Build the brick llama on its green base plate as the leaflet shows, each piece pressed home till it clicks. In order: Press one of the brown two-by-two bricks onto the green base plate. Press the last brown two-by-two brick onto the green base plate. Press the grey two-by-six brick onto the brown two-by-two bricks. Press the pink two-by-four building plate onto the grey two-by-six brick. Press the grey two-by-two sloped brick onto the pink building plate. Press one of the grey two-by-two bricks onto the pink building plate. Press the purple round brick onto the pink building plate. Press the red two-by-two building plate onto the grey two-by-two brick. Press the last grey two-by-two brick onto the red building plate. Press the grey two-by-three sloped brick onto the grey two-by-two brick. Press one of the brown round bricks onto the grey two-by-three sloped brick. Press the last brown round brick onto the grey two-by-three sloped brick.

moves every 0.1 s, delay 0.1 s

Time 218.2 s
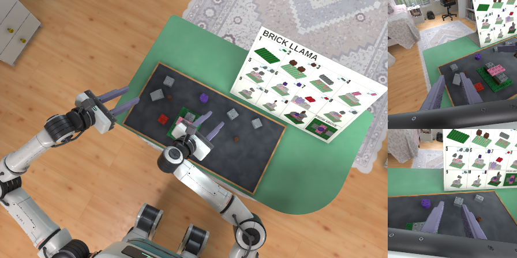C580 R523746301555561556571500430046e539713213 L449731318557561555569500428041e353722245

R557507503501515498500
R557510502501515498500
R554511502501515498500
R547513502501513499500
R538514502501510499500
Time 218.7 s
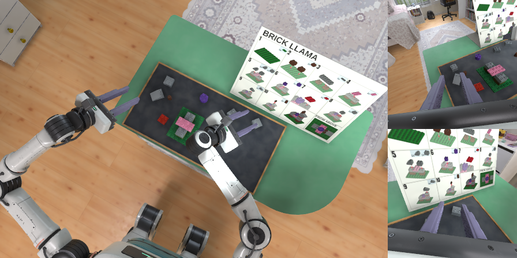C580 R556752302572559537546500411046e544717212 L449731318557561555569500428041e353722245

R524513501501506499500
R511511501501503499500
R504505500
R501501500
R500500500
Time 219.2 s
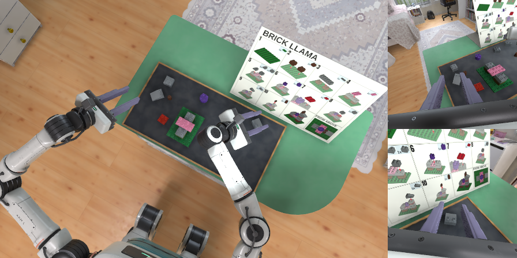C580 R563757303575557533540500408046e544720212 L449731319557561555569500428041e353722245

hold
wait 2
R500509500
R500517500
R500518500
R499513500500500500460
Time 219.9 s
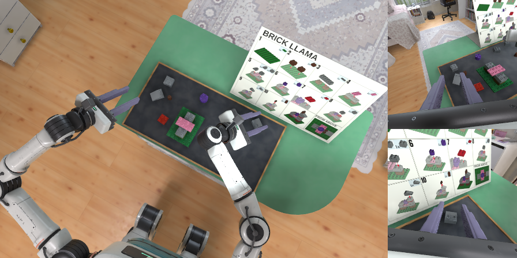C580 R563761303575557533540500408046e545723213 L449731319557561554569500428041e353722245

R500509500499500500460
R500505500499500500460
R500501500500500500500
R500500500500500500463
hold
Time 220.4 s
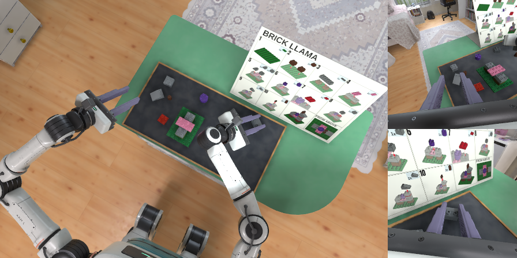C580 R563765303575558533540500408031e544724213 L449731318557561554569500428041e353722245

hold
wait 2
R500494500
R498488500
R490479501500497500500
R479473502500494500500
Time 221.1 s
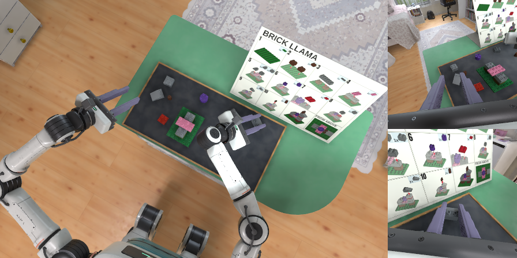C580 R562761303575558533541499409031e544723213 L449731318557561555569500428041e353722245

R466472503500490500500
R454476503499487500500
R448481504500486500500
R445486504500485500500
R444491504500484500500
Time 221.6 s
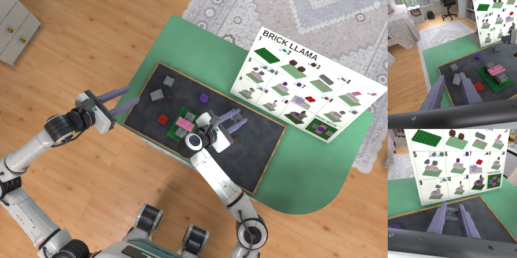C580 R539748305566558549560499420031e541715213 L449731318557561555569500428041e353722245

R443494505500483501500
R442497505500483501500
R443500504500484500500
R450504504500486500500
R459507503500488500500
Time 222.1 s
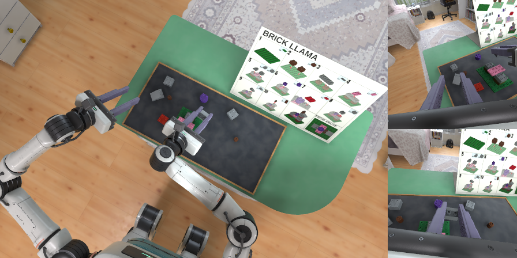C580 R508746307548558566582499442031e534713214 L449731318557561555569500428041e353722245

R474508502500492500500
R486508501500496500500
R494505500500498501500
hold
hold
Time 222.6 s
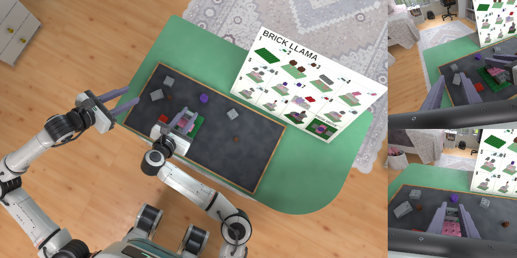C580 R497749308540558571587500451031e530715215 L449731318557561554569500428041e353722245

hold
R501504501
R501507501
R500507500
R500506500
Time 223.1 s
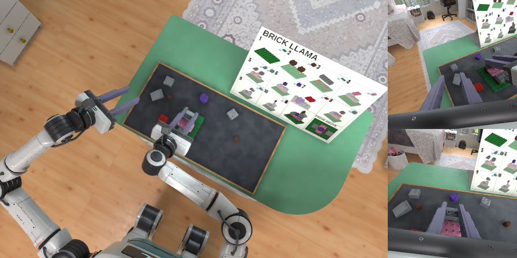C580 R497751308540558571587500451031e531716216 L449731318557561554569500428041e353722245

R500505500
R500505500
R500505500
R500507500498500500500
R500509500
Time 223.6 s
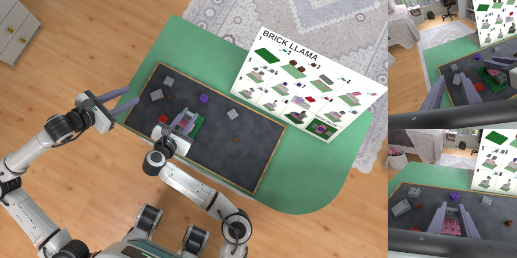C580 R497753308540557571587500451031e531717216 L449730318557561555569500428041e353722245

R500509500
R500509500
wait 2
R500505500
R500501500499500500510
hold
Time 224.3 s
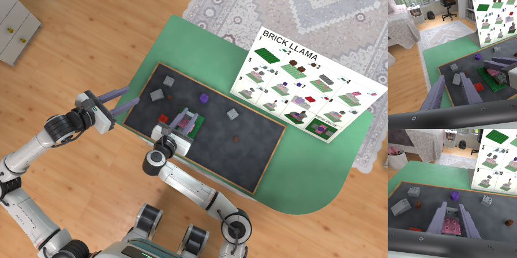C580 R497753308540558571587500451031e531717216 L449731318557561555569500428041e353722245

hold
hold
hold
R500499499
hold
hold
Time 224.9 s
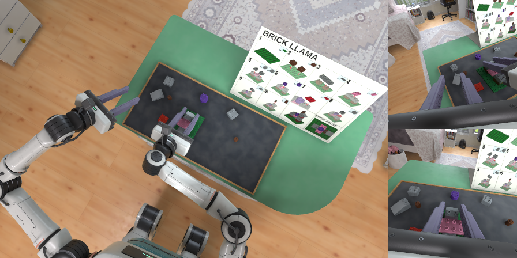C580 R497754308540558571587499451041e531717216 L449731318557561555569500428041e353722245

hold
R500496500
R501491500
R507487501499502500500
R515486502499505501500
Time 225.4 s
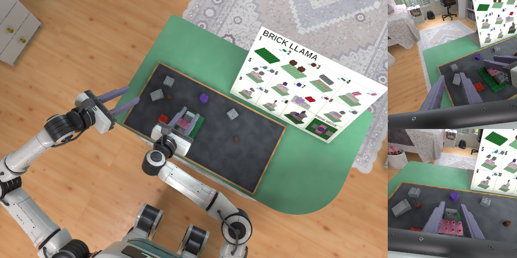C580 R498751308540558570587499451041e531716216 L449731318557561555569500428041e353722245

R527491502499509501500
R540495503499512501505
R547500504499514501500
R549505504499515501500
R548509504499515501500
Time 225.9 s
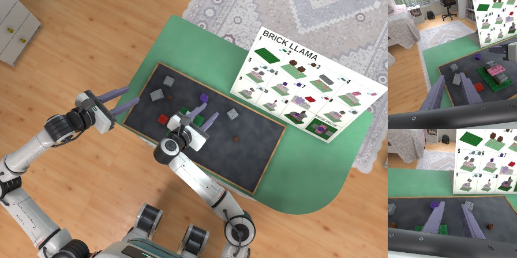C580 R517748310553561559575500434046e532714215 L449731318557561555569500428041e353722245

R545511504499515501500
R536514503499512501500
R526515502499508501500
R516512501500505500500
R507509501
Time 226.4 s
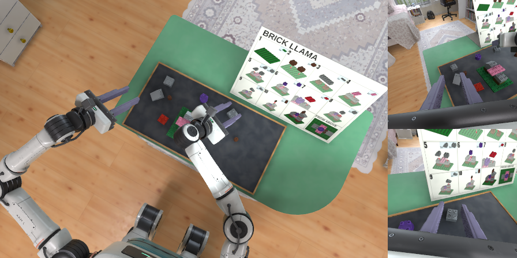C580 R538755311563563545559500419046e532718216 L449731318557561555569500428041e353722245

R502506501
R501502500
hold
hold
R500507500
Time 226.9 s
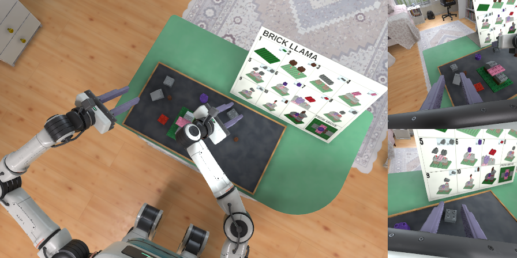C580 R539757311563563545558500419046e533719216 L449731318557561555569500428041e353722245

R500514500500501501500
R500516500
R499513500500500500460
R500508500500500500460
R500504500500500500460
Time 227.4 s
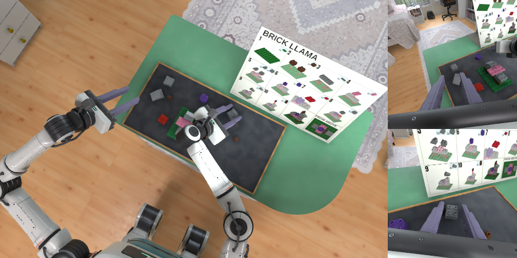C580 R538763311563563544557500418046e533722216 L449731318557561554569500428041e353722245

hold
R500501500500500500460
hold
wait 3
R500496500
R499490500
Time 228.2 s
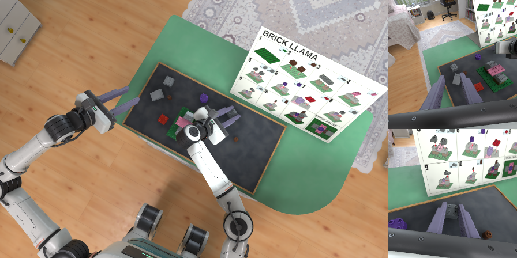C580 R538764311563563544557500418030e533723216 L449731318557561555569500428041e353722245

R494480498500498500500
R487474495500497500500
R477472491500494500500
R466472488500491500500
R460476485500490500500
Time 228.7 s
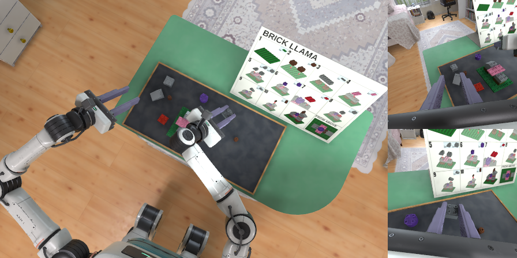C580 R530752308560563549563500423030e534717215 L449731319557561554569500428041e353722245

R456482484499489500500
R455487483499488500500
R454492482500488501500
R454496482500488500500
R454500484500488500500
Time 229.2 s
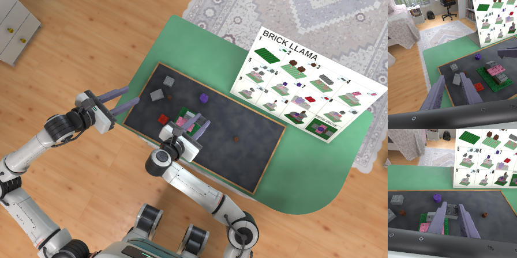C580 R506743299547563561579500439030e534711214 L449731318557561554569500428041e353722245

R461506486500490500500
R470511489499492500500
R483512494
R492510497500498501500
R498506499
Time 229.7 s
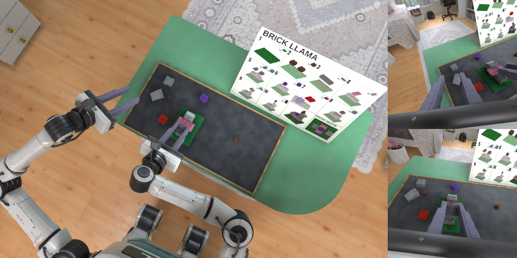C580 R489747293538564567587500450030e530711215 L449731318557561554569500428041e353722245

R500502500
hold
hold
R500503500
R500507500
R500507500
